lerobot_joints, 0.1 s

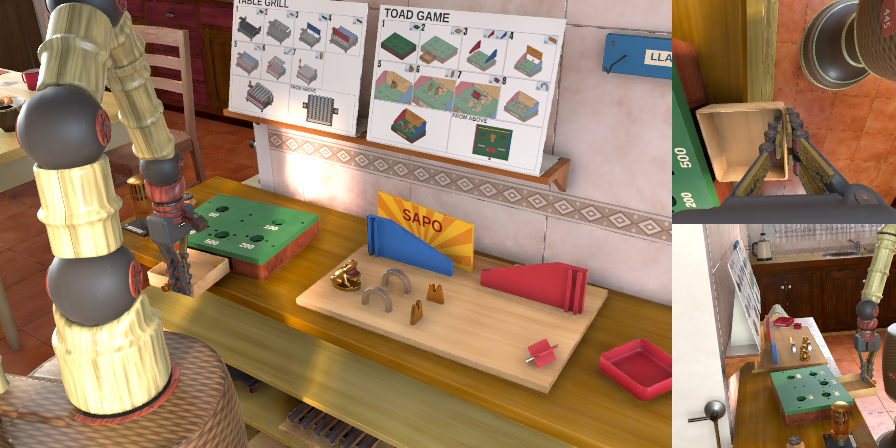R joints -15 5 37 112 0 26 -61, 438 112 38, 0 0 -100, -97 24 0, 4. Torso joints 159. Base. Camera -697 -598 829, 85 27 -46, 27 -96 -6
{"j1.pos": -15.2, "j2.pos": 5.1, "j3.pos": 37.1, "j4.pos": 111.9, "j5.pos": 0.5, "j6.pos": 25.5, "j7.pos": -61.4, "grip.pos": 3, "t1.pos": 158.9, "forward.pos": 0.0, "left.pos": 0.0, "turn_left.pos": 0.0}

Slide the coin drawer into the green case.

{"j1.pos": -13.8, "j2.pos": 7.0, "j3.pos": 36.4, "j4.pos": 109.5, "j5.pos": 0.4, "j6.pos": 26.7, "j7.pos": -62.7, "grip.pos": 0, "t1.pos": 158.9, "forward.pos": -0.2, "left.pos": -0.2, "turn_left.pos": 0.0}
